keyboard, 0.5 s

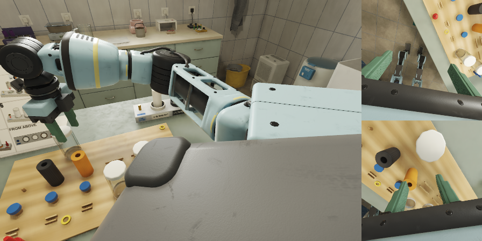R -322 347 373, 1 100 0, 7 0 100, 54. L -298 182 60, 0 100 0, 34 0 94, 110. Base. Head -70 40. Camera 500, 0 64 77, 100 0 0

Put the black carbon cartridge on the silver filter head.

R> a51 f20 s66
